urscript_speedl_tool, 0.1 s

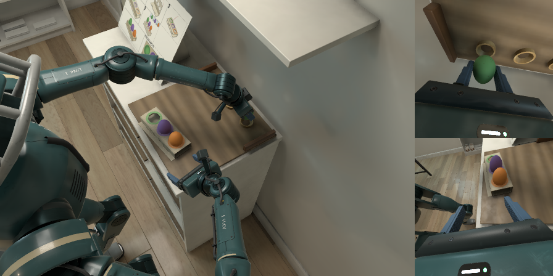R -52 880 459, -54 56 63, 75 -1 66, 88. L 159 905 693, 45 87 21, -45 2 89, 45. Base. Camera 984, 2 84 54, 100 -2 0

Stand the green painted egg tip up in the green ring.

speedl(in_tool([0.000, 0.000, 0.000, 0.00, 0.00, 0.00]), a=5) # right
rq_move(50) # right
speedl(in_tool([0.113, 0.074, -0.132, 0.00, 0.00, 0.00]), a=5) # left
rq_move(157) # left
set_base([0.000, 0.000, 0.00])
